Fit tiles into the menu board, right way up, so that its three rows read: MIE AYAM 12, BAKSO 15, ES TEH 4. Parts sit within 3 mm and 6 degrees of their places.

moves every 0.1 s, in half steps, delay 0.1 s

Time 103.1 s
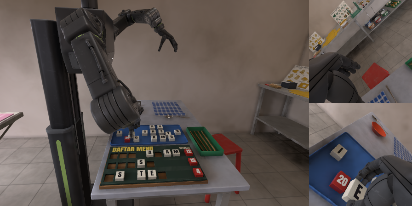C519 R472608429500600501490499600031t513516604i520560605m505560605r492533551l482533546e476538337 L519506500500600500401500489081t513510603i518411604m503410605r489410602l476412586e449457558

R470494357
R470496357
R470498357r499501499l500501499
R470500359
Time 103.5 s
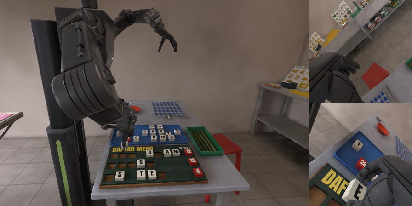C519 R468607405500600501490499600031t513516604i520560605m505560605r492533549l482533544e467521321 L519506500500600500401500489081t513510603i518411604m503410605r489410602l476412586e450457558

R471502369
R476504383r500501499l500501499
R479504394
R482506400
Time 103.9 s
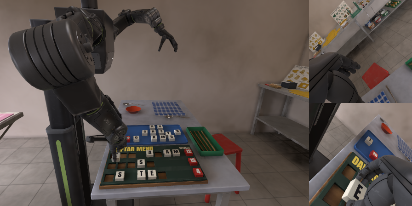C519 R463607383500600501490499600031t513516604i520560605m505560605r491534548l482534543e460506314 L519506500500600500401500489081t513510603i518411604m503410605r489410602l476412586e450457558

R484508412
R487506442
hold
R498500492
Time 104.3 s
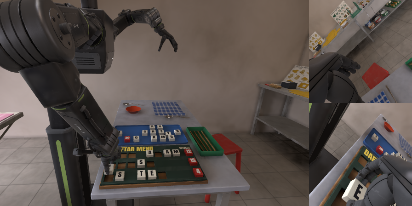C519 R461608368500600500491500600031t513516604i520560605m505560605r492535548l482535543e454500312 L519506499500600500401500489081t513510603i518411604m503410605r489410602l476412586e450457558

hold
hold
hold
hold
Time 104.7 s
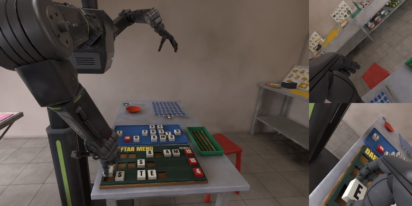C519 R461608367500600500491500600031t513516604i520560605m505560605r492535548l482535543e453500312 L519506500500600500401500489081t513510603i518411604m503410605r489410602l476412586e450457558

hold
R496500502
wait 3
R499510503
R501522502500498500500
R501528502
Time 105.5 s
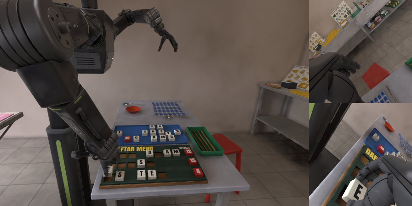C519 R461609367500600500490500600031t513516604i520560605m505560605r492535548l482535543e453500312 L519506500500600500401500489081t513510603i518411604m503410605r489410602l476412586e450457558

R500526500
R498522501
R498516501
R497510499
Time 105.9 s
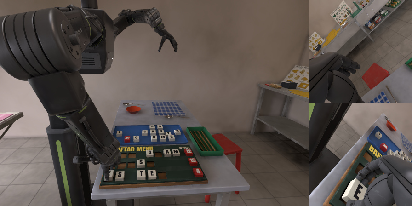C519 R461614367500600500490500599031t513516604i520560605m505560605r492535548l482535543e456504313 L519506500500600500401500489081t513510603i518411604m503410605r489410602l476412586e450457558

hold
R498502501t500515497i500492499r500501499
hold
hold
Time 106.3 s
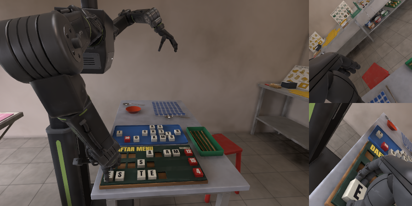C519 R461615367500600500490500599031t512516604i520560605m505560605r492535547l482535543e457505313 L519506500500600500401500489081t513510603i518411604m503410605r489410602l476412586e450457558

hold
Rt501508499i500496499m500496499
R498498501500502500500t501500500i499500500m500499500
Rt500499500i500501500m500501500
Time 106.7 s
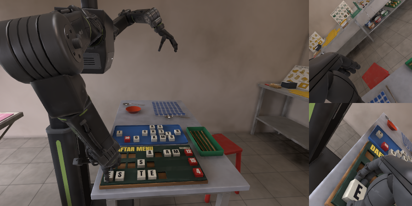C519 R461615367500600500490500599032t512515605i521560605m506560605r492536547l482535543e457505313 L519506500500600500401500489081t513510603i518411604m503410605r489410602l476412586e450457558

R498496501t500499500i500502500m500502500
R497482499t500499500i500503500m500503500
R500468504499498498500t500498500i500503500m500503500
R506464526t500493500i500509500m500508500r500499503l500499503
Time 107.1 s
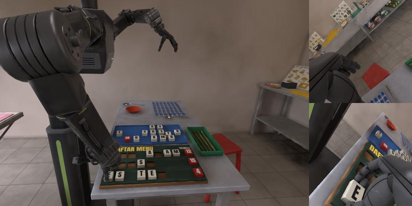C519 R461613367500600500490500600037t512513605i520563606m506563606r492536547l482535543e456504313 L519506500500600500401500489081t513510603i518411604m503410605r489410602l476412586e450457558

R511472555500498500500t500494500m500508500
R518482582r500499506l500499505e532524511
R525488601500498500500r500499504e542542517
R530490615r500500503e545556524
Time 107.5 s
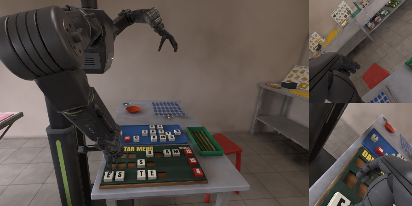C519 R463609376500600500489500599051t512508605i520571606m506571606r492534552l482534547e457503313 L519506500500600500401500489081t513510603i518411604m503410605r489410602l476412586e450457558

R533494626r500500502l500500501e545572532
R534496633501500497500
R534500637r500500502l501500501
R534502637501500497500l501499501
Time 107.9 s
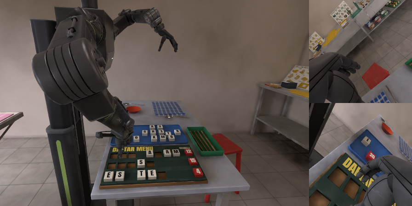C519 R468608397500600500487500599052t512507605i520571606m506571606r492534554l481534549e465514318 L519506500500600500401500489081t513510603i518411604m503410605r489410602l476412586e450457558

R534504637
R536506636500498500500
R534510637
R531512627
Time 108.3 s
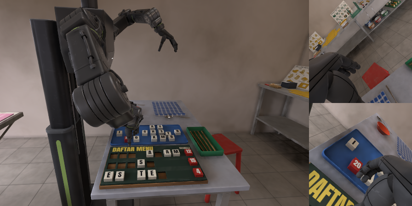C519 R474609419500600500487500599052t512507605i520571606m506571606r492534555l482533550e473530329 L519506500500600500401500489081t513510603i518411604m503410605r489410602l476412586e450457558

R526514612502498499500
R517512581
R509508545
hold
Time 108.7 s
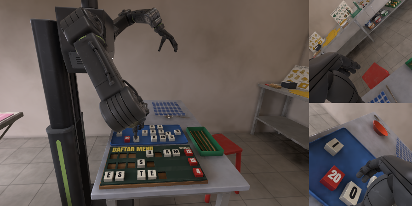C519 R478612437499600500486500599052t512507605i520571606m506571606r492534555l482533550e480541344 L519506500500600500401500489081t513510603i518411604m503410605r489410602l476412586e450457558

R499500503
hold
hold
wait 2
R499500498
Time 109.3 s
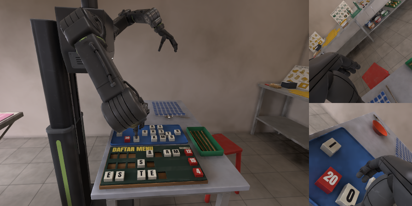C519 R478612438500600500486500599052t512507605i520571606m506571606r492534555l482533550e481542346 L519506500500600500401500489081t513510603i518411604m503410605r489410602l476412586e450457558

R501500497
hold
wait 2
R496512497t500503500i500497500m500496500
R496526497t500505500i500496500m500495500
